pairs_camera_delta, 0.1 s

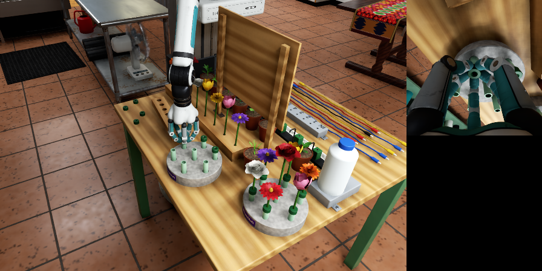R -71 9 1112, -1 80 61, 68 45 -58, 16, tips 0 -17 146, 16 -6 146, 9 13 146, -9 13 145, -15 -4 147. Base. Camera 1578, 1 -79 -61

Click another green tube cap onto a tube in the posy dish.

position x=+0 y=+2 z=+3 rotation rx=+0.6 ry=+0.1 rz=-0.1 grip=-15 thumb thumb_x=+0 thumb_y=+20 thumb_z=-12 index index_x=-27 index_y=+10 index_z=-19 middle middle_x=-17 middle_y=-25 middle_z=-21 ring ring_x=+16 ring_y=-21 ring_z=-18 little little_x=+29 little_y=+8 little_z=-21 | base forward=+0 left=+0 turn_left=+0.0
